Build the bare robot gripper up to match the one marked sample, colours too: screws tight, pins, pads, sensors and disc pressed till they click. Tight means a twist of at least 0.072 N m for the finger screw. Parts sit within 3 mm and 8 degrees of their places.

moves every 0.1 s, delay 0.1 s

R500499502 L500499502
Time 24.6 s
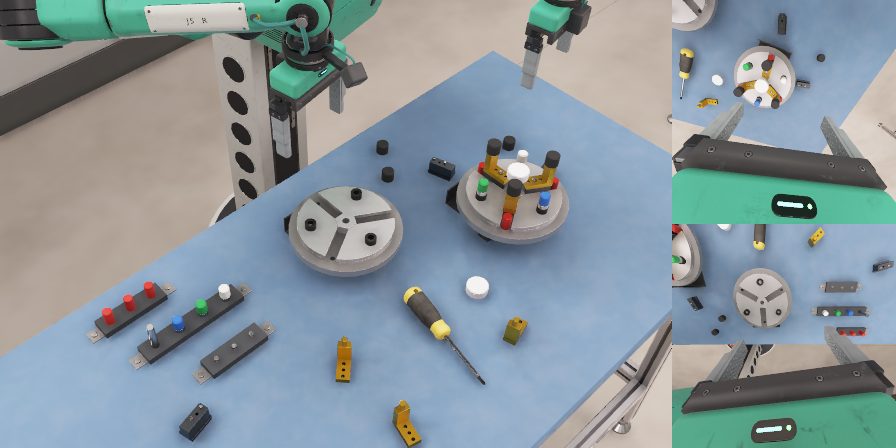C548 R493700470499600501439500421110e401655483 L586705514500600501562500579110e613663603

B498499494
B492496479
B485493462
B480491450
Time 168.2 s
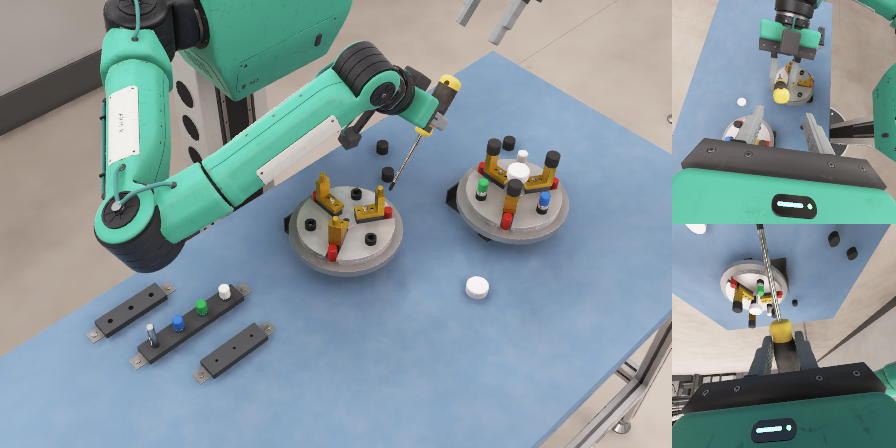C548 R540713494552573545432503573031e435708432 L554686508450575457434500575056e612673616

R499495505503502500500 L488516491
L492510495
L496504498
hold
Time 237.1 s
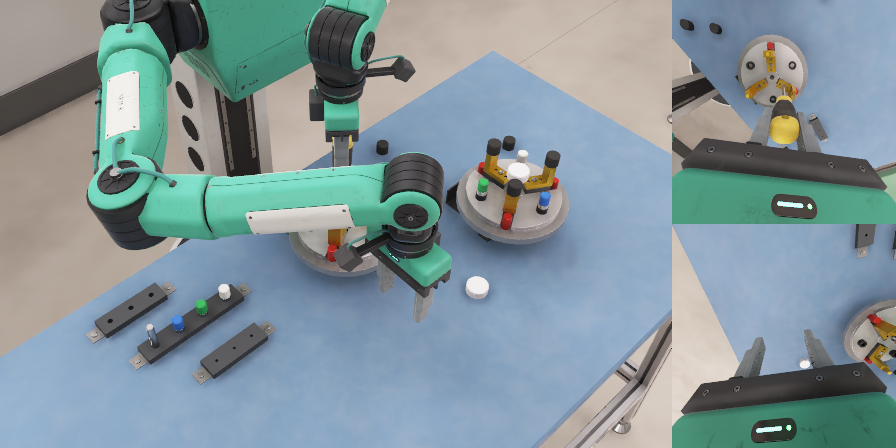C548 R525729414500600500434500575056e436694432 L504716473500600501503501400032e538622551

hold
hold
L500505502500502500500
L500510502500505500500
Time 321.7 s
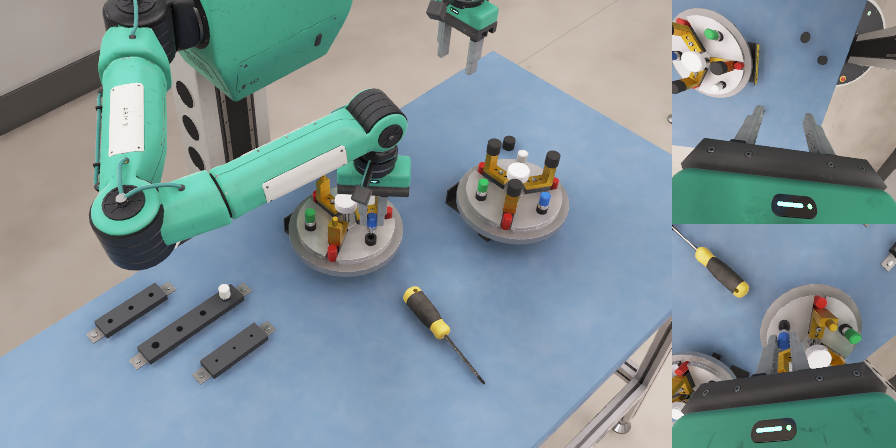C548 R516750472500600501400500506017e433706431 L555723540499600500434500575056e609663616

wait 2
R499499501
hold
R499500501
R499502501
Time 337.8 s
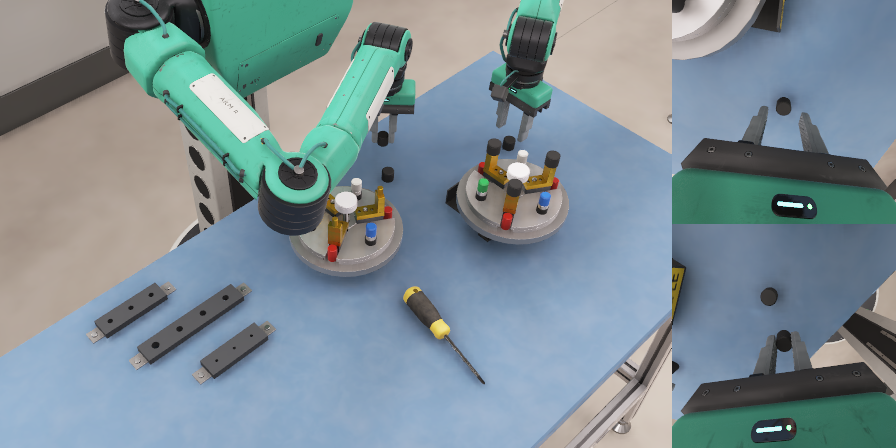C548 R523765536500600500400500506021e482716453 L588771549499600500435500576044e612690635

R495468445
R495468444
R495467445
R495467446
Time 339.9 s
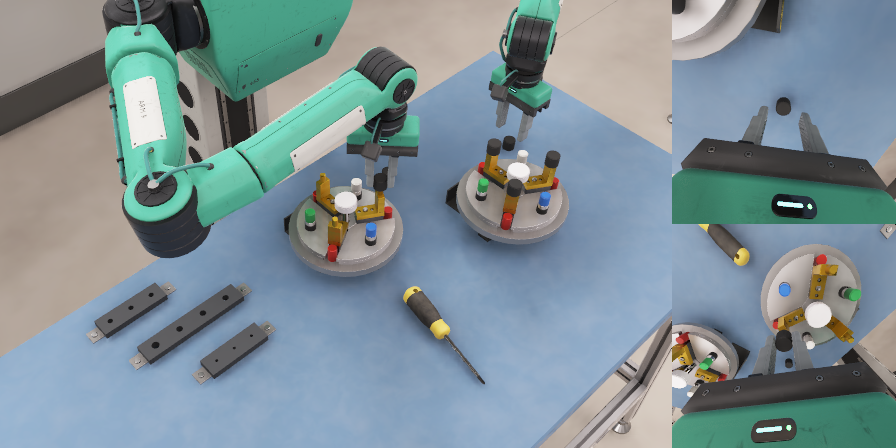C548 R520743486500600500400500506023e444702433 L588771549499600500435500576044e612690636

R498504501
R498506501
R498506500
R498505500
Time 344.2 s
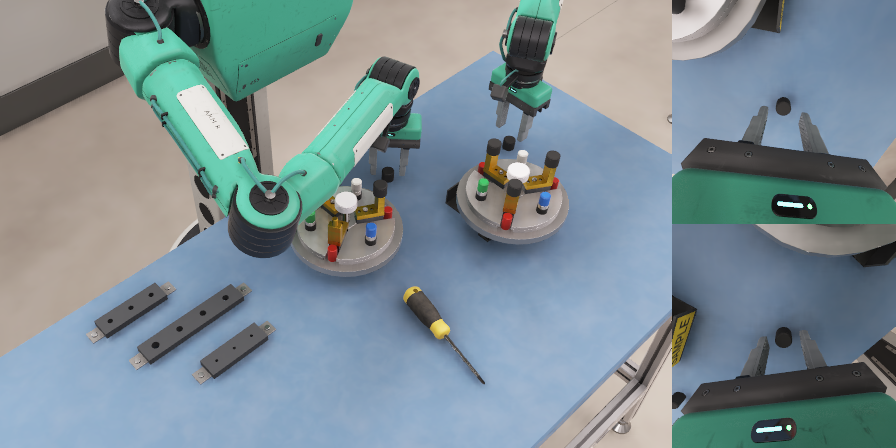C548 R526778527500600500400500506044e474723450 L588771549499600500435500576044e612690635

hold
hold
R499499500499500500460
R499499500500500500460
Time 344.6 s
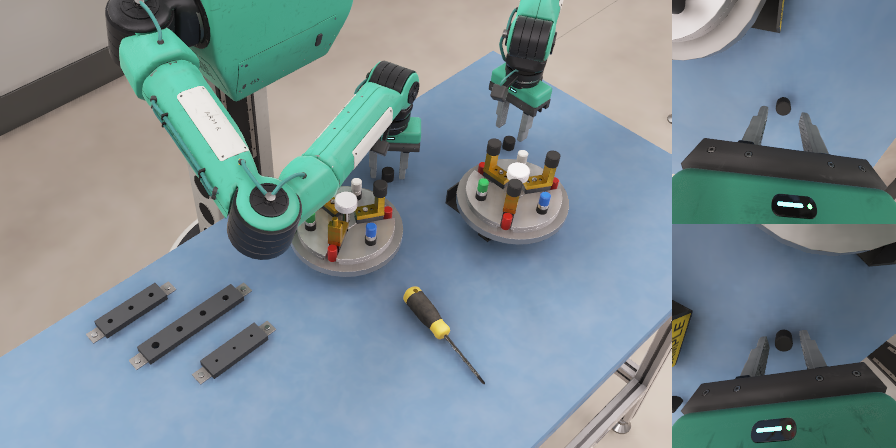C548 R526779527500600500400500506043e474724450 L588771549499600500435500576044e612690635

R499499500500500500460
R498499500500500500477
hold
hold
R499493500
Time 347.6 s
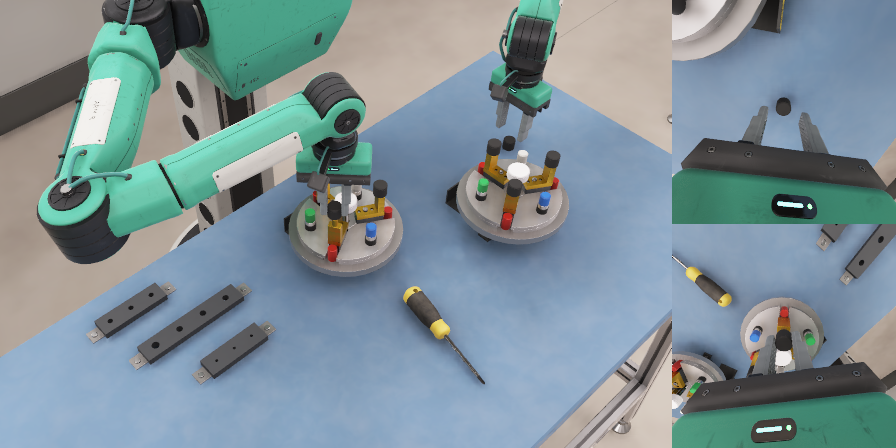C548 R501741468500600501400500506023e418702430 L588771549499600500435500576044e612689635

R498505501
R498505501
R499504500
R499505500
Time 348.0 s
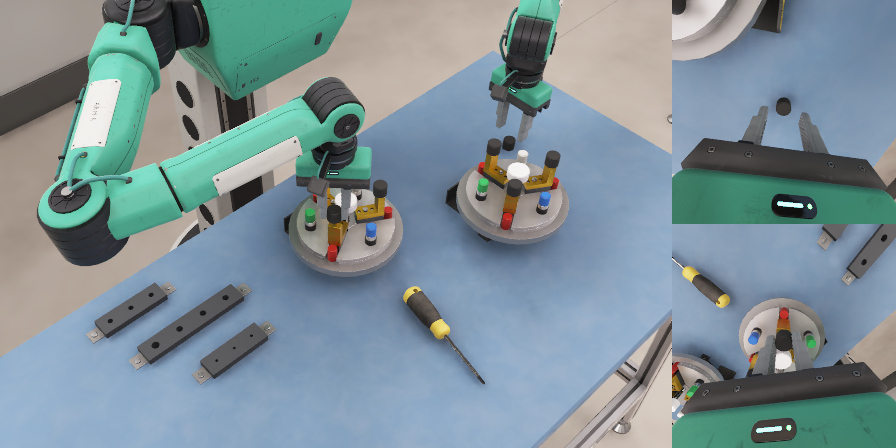C548 R501743468500600500400500506023e417703431 L588771549499600500435500576044e612689635

R499507501
R499505501
R498504500
R498504500
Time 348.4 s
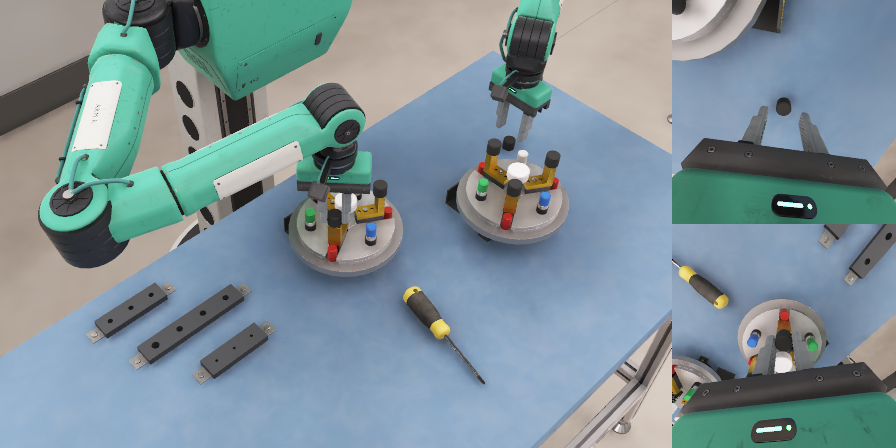C548 R501746468500600501400500506023e417704431 L588771549499600500435500576044e612689635

R499505501
R499507501
R499508501
R499510501
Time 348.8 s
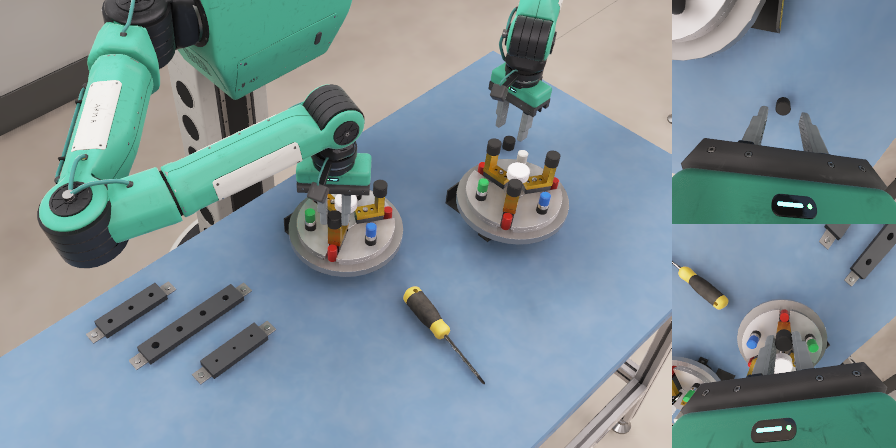C548 R501746468500600500400500506023e417704431 L588771549500600500435500576044e612689635

hold
hold
hold
hold
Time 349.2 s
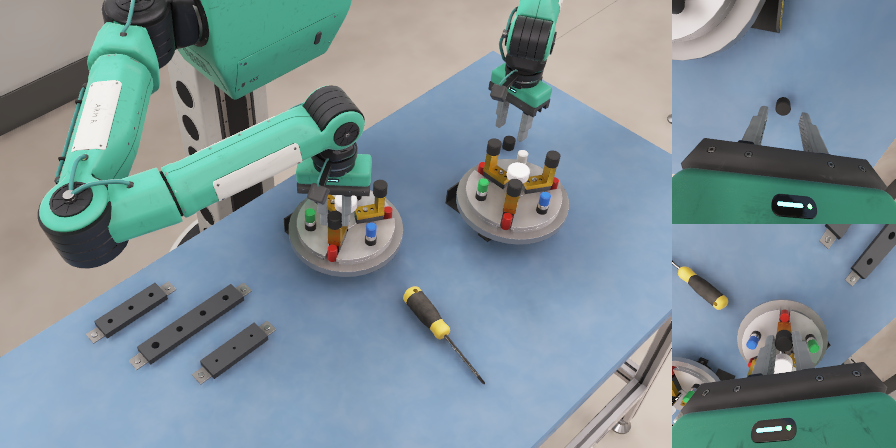C548 R501747468500600500400500506023e417704431 L588771549499600500435500576044e612689635

R498504500500500500500 L499507500
R498500500500500500510 L499515499
R499499500500500500509 L499517499
R499498501 L499514500500500500460
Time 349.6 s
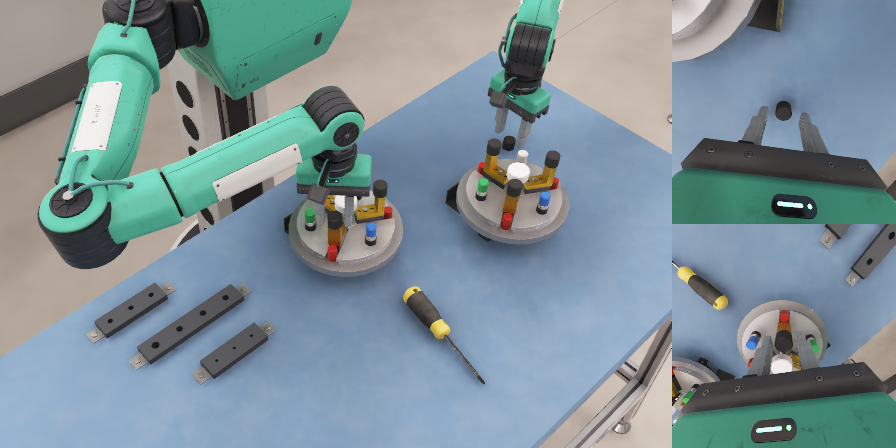C548 R501747468500600500400500507033e417705431 L588777549499600500435500576044e612691634

R499491501 L499507501500500500460
R500484500 L499501501499500499470
R504477494
R511473485500500500512 L499500501500500500500
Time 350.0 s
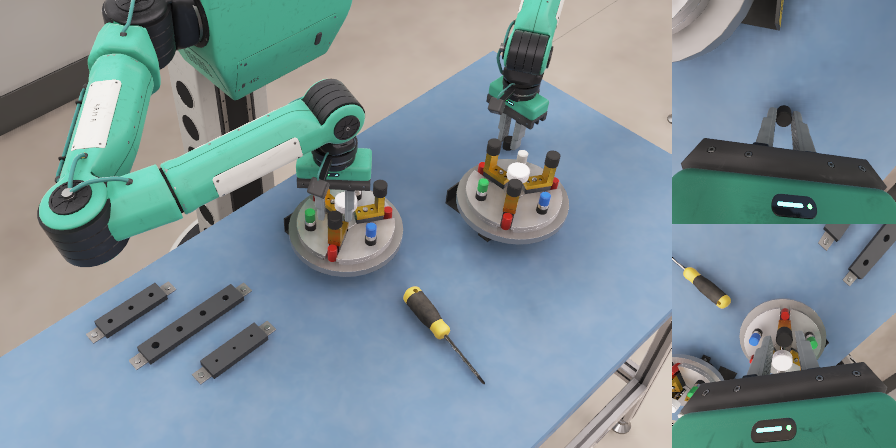C548 R501742468500600500400500506032e417703431 L588779549500600499435501576021e612692633

R523481470
R533492458
R536496454
R534495456
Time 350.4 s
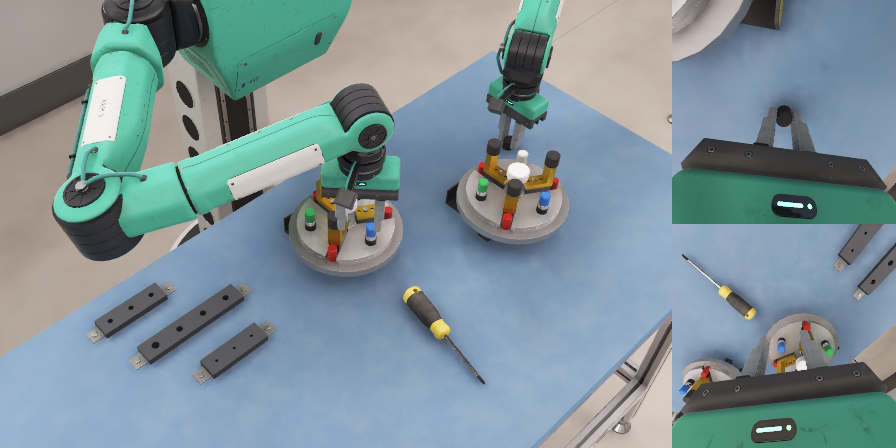C548 R515735451500600501400500506044e426699431 L588779549500600500435500576021e612692633

R528496463
R522498471499500500500
R514499481
R508500488
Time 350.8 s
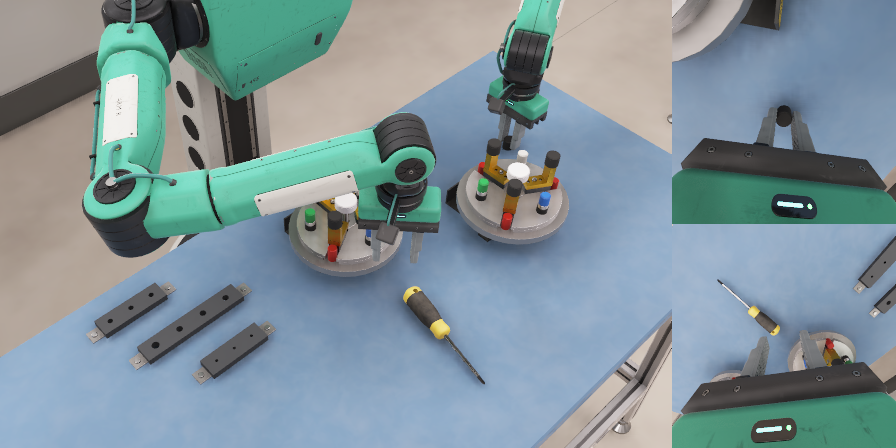C548 R525734438500600501400500506044e434698431 L588779549500600500435500576021e612692633

R503501495
R500500499
hold
hold
L499493500
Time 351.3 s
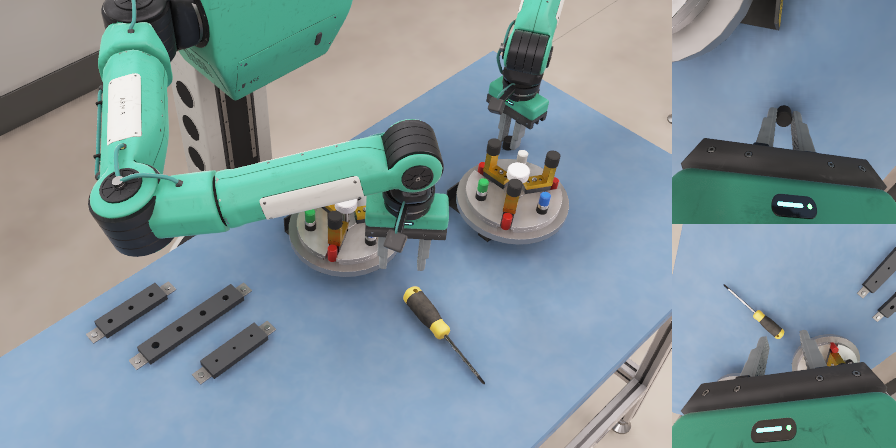C548 R526735436500600500400500506044e435698431 L588779549500600500435500576021e612692634

L497485499
L487475493
L475469486
L462467477e504482463
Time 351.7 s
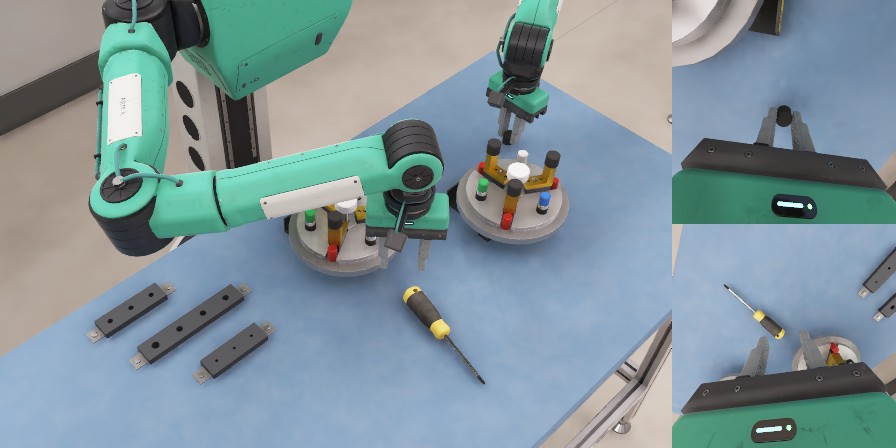C548 R526735436500600500400500506044e435698431 L584771547500600499434500576021e613689631

Re501498500 L453470472e503480449
L449473469e501480443
L447475469
L447477469
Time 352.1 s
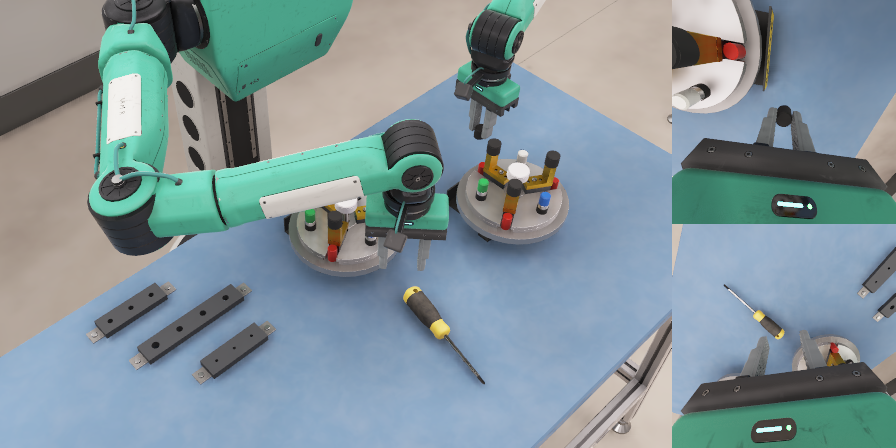C548 R526735436500600500400500506044e435698431 L564759534500600500435500576021e613680607

L447477468
L447478468e483481438
L447479469
L446480469
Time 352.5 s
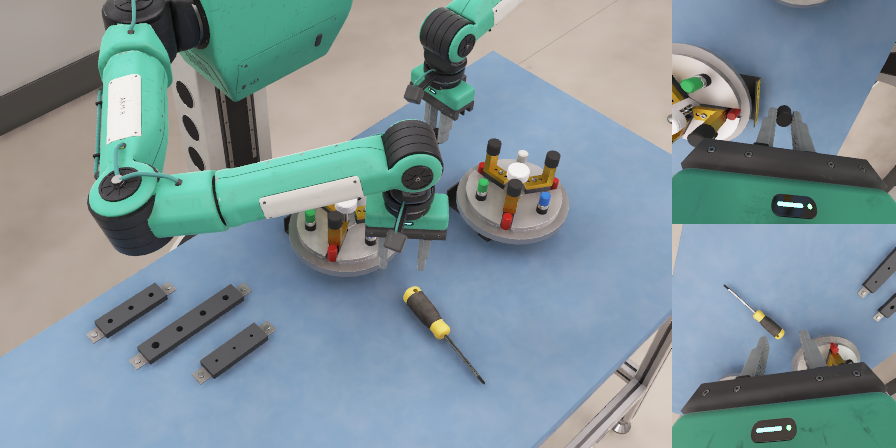C548 R526735436500600500400500506044e435698431 L544750522500600500435500576021e608674586

L447480469500500501500
L447481469e465487446
L447482469500500500500
L449484470
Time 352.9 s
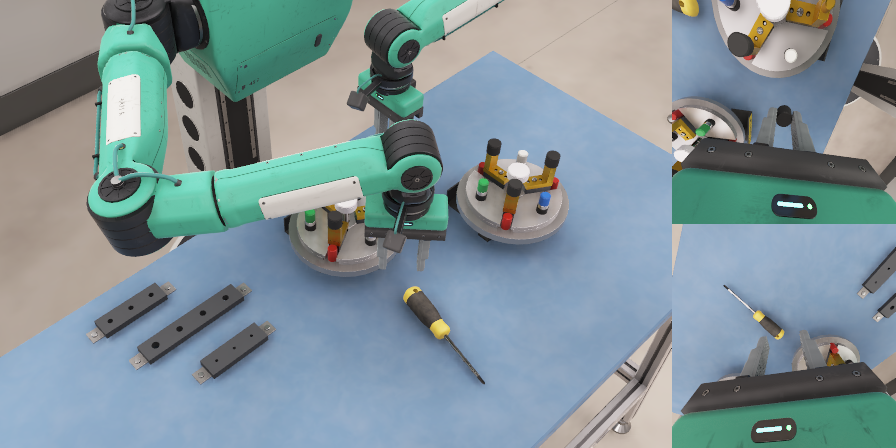C548 R526735436500600500400500506044e435698431 L521742508500600501434499575021e595667561

L453488472
L461494478
L470500484
L483505490
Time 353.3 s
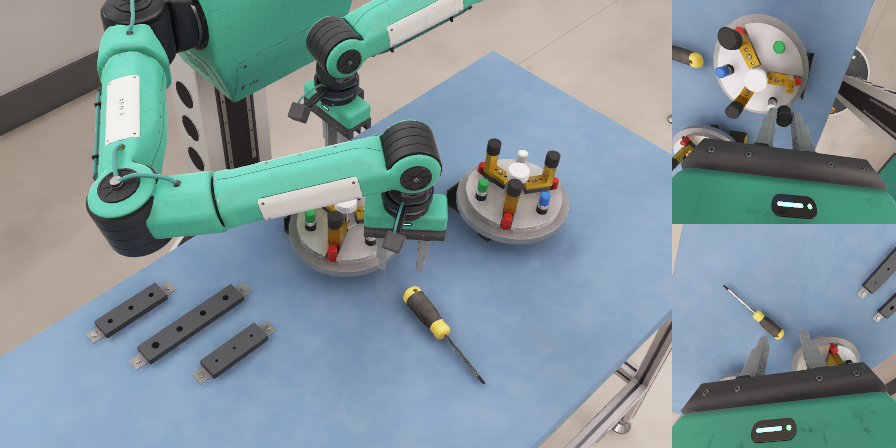C548 R526735436500600500400500506044e435698431 L500737496501600501434499575021e578664543

L493507496
L498505500
hold
hold
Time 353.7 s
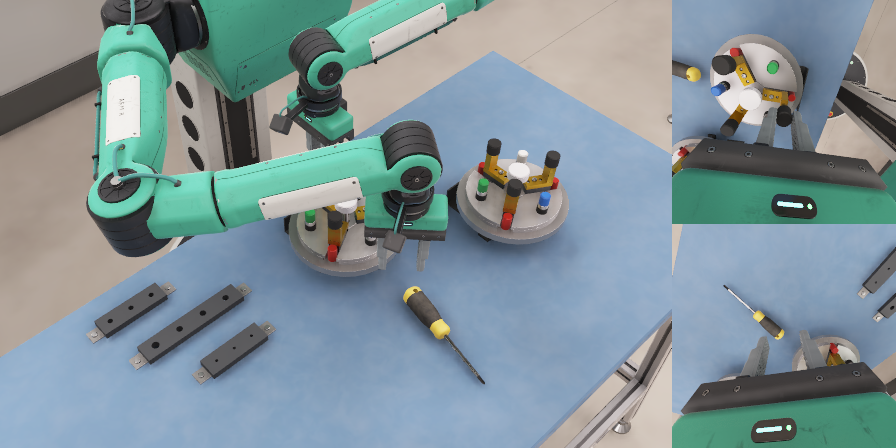C548 R526735436500600500400500506044e435698431 L495739493500600501434500575021e574666538

hold
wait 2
L501499502
L502499503
hold
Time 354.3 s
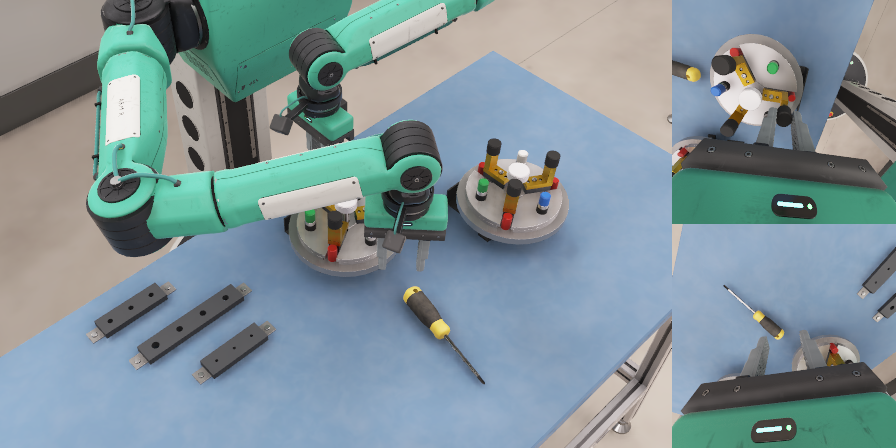C548 R526735436500600500400500506044e435698431 L496739493500600501434500576021e574666539

hold
hold
L500500501
L500502501
L500504502
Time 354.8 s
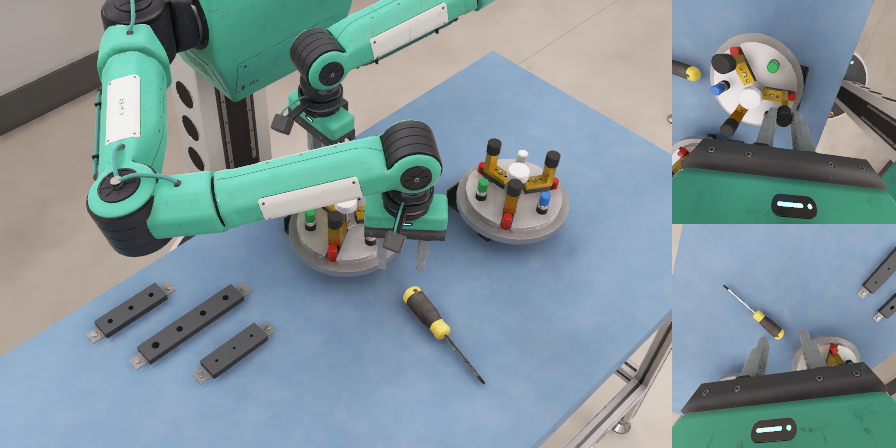C548 R526735436500600500400500506044e435698431 L496740493500600501434500576021e574666539

L500505502
L500505502
L499504502
L499504502
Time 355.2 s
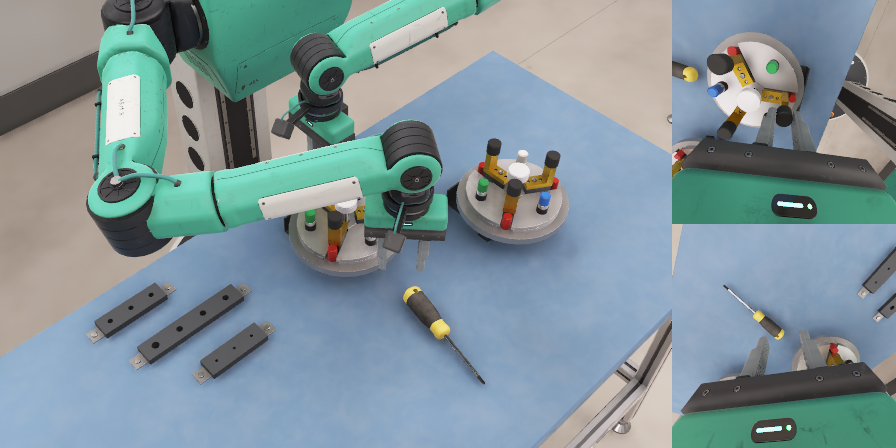C548 R526735436500600500400500506044e435698431 L496742493500600501434500575023e574667538

L500505502e499501499
L500505501
L500507501
L500505501
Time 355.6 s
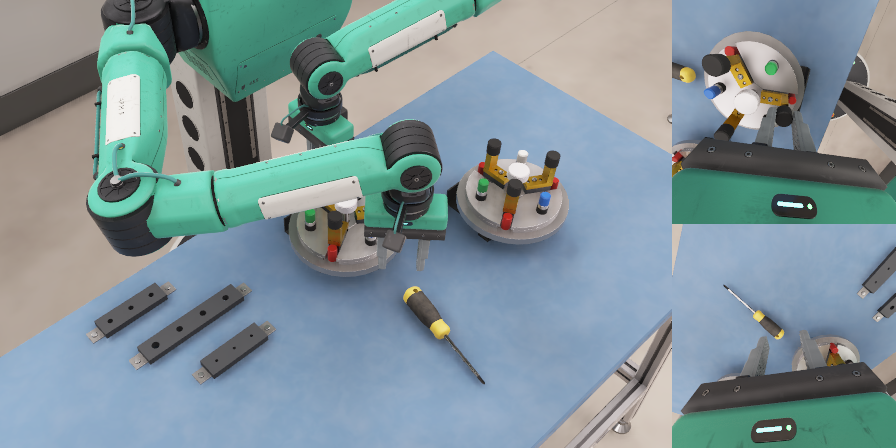C548 R526735436500600500400500506044e435698431 L496745493500600501434500576023e574668538

L500504502500500500500
L500504502
L500505502
L500507502
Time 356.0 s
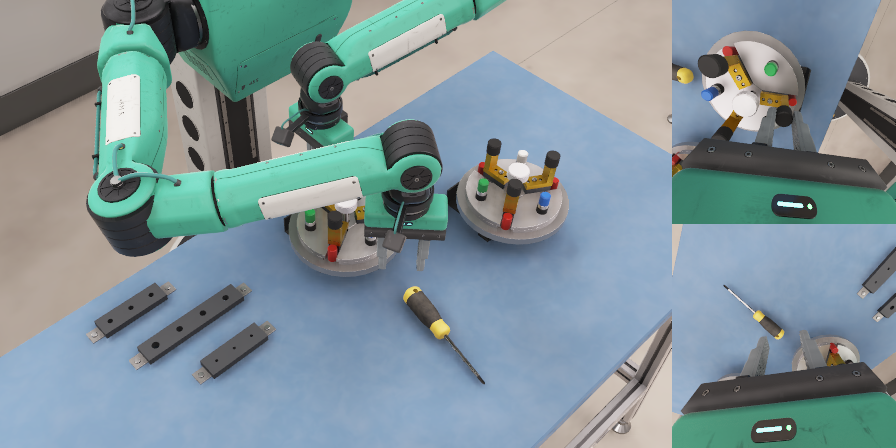C548 R526735436500600500400500506044e435698431 L496746493500600500434500575023e574668537

L500509502
L500509501
L500509501
hold
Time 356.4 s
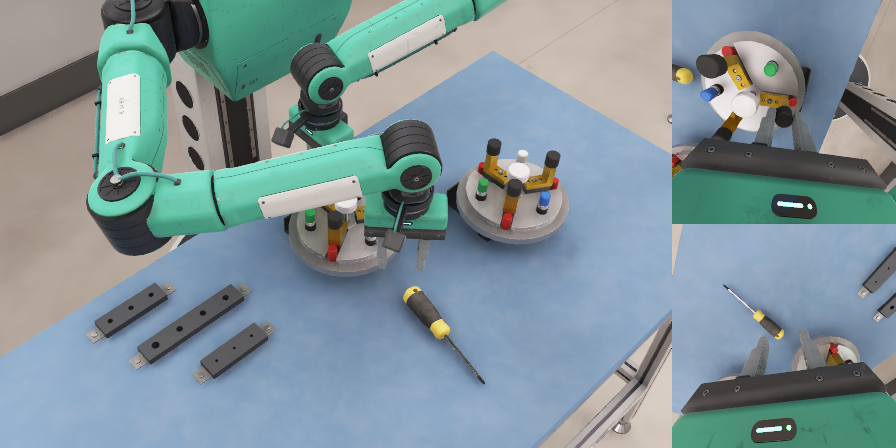C548 R526735436500600500400500506044e435698431 L496747493500600501434500576024e574669537

hold
L500503501
L500500501500500500510
L500499501500500500509
hold
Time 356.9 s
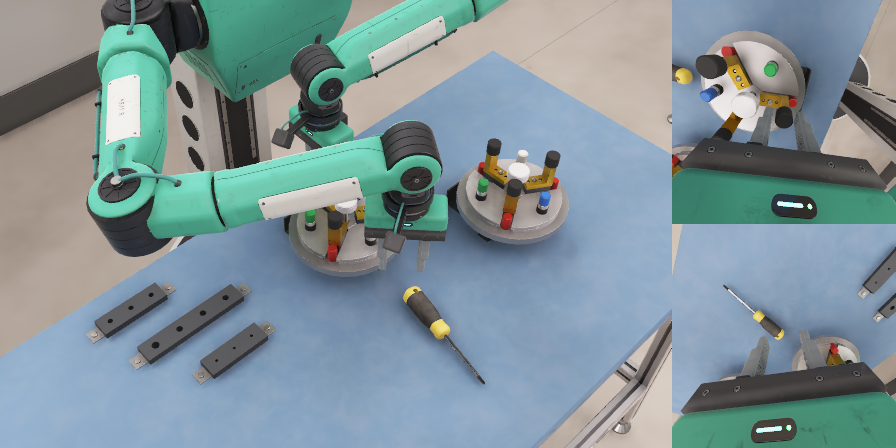C548 R526735436500600500400500506044e435698431 L496747493500600501435500576032e574669537

hold
L500497502
L500492502
L502484503
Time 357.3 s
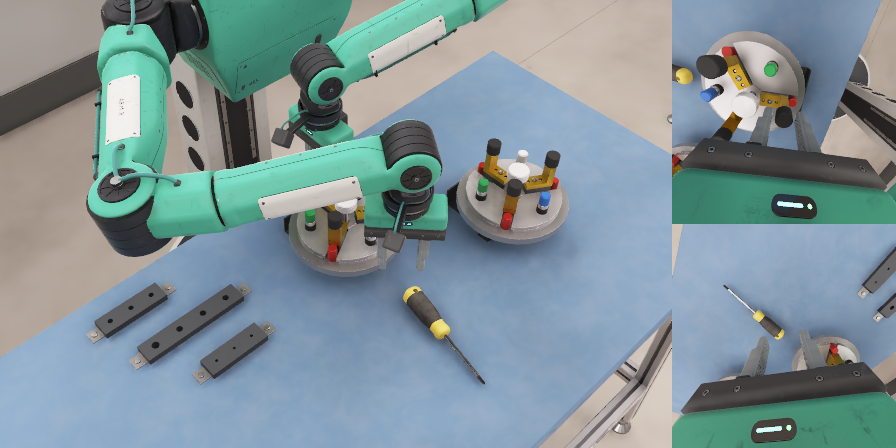C548 R526735436500600500400500506044e435698431 L495746493500600501435500576032e574669537

L509475507
L519470514499500500512
L536475525
L549483534
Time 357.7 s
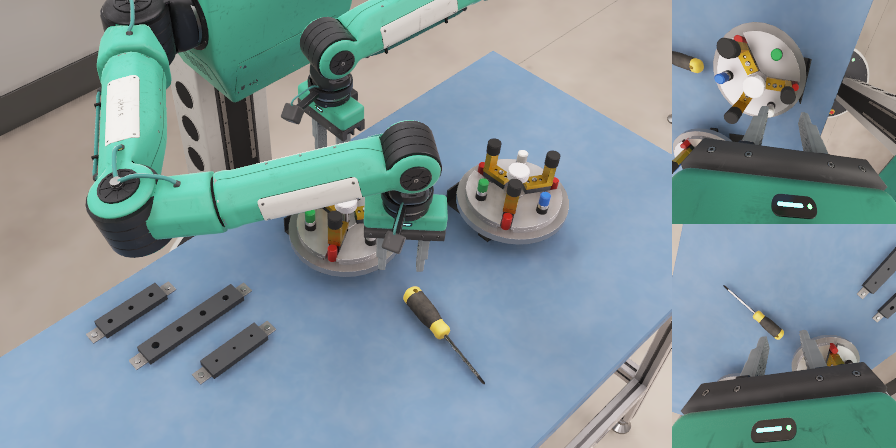C548 R526735436500600500400500506044e435698431 L501735497500600500435500576044e578664543

L553487536e542498553
L549487534e536498553
L540490529e528501546
L531493523e522504538
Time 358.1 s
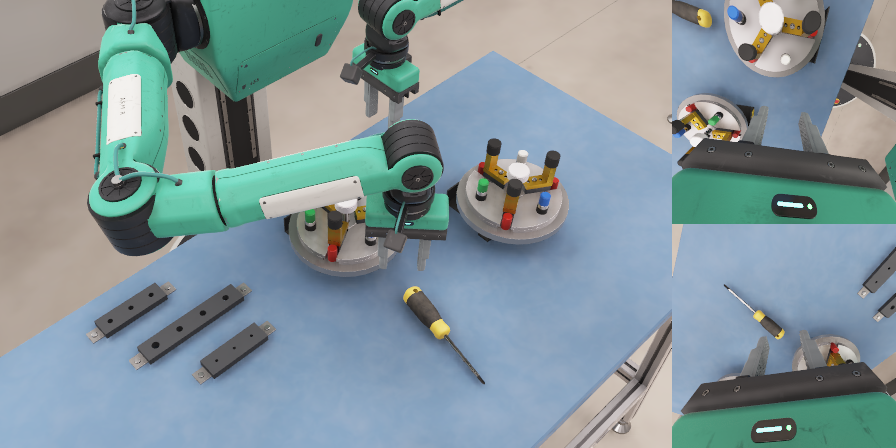C548 R526735436500600500400500506044e435698431 L523730511500600499434501576044e595662565

L522496515e514504526
L513498509500500500500e508503516
L506500505
hold
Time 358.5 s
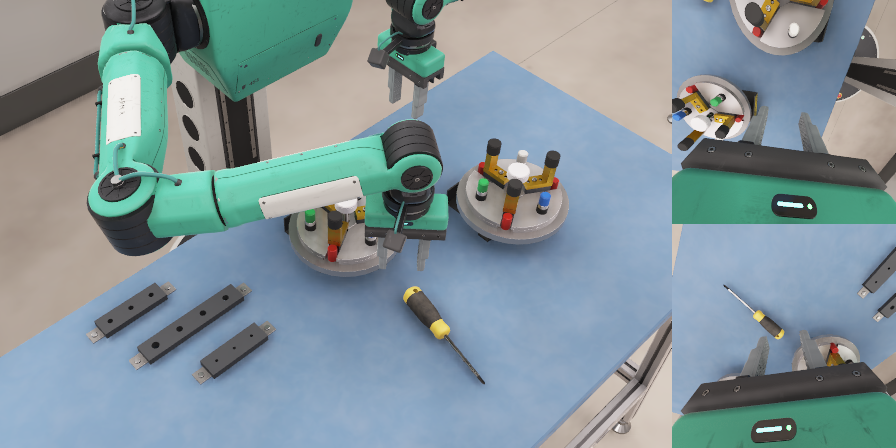C548 R526735436500600500400500506044e435698431 L532728517500600499435500576044e602663578

hold
hold
hold
hold
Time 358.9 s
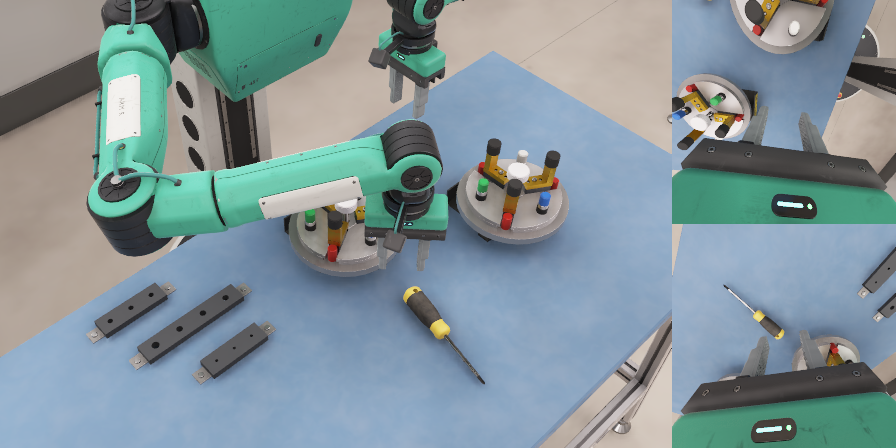C548 R526735436500600500400500506044e435698431 L532728517500600500435500576044e602663578

hold
hold
hold
hold
